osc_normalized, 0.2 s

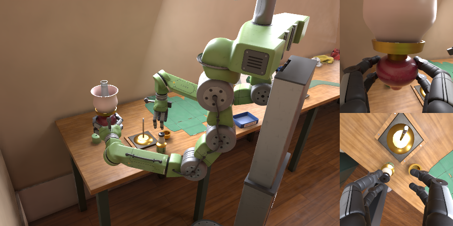R 468 -90 157, 0 0 -100, 36 -93 0, 59, tips 19 -37 146, 18 38 146, -18 38 147, -18 -38 146. L 592 174 263, 78 -63 1, -63 -78 0, 71, tips 19 45 147, 18 -43 146, -18 -41 147, -18 43 147. Base. Camera -204 954 972, 44 -74 -52, -84 -53 5

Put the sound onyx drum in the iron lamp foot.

[0.247, -0.229, -0.014, 0.006, 0.003, -0.174, 0.04, 0.000, -0.005, 0.006, 0.000, 0.000, 0.000, 0.000, 0.000, 0.000, 0.000, 0.000, 0.000, 0.002, 0.000, -0.001, 0.000, 0.000, 0.000, 0.10, 0.000, 0.000, 0.000, 0.000, 0.000, 0.000, 0.000, 0.000, 0.000, 0.000, 0.000, 0.000, 0.000, 0.000, 0.000]
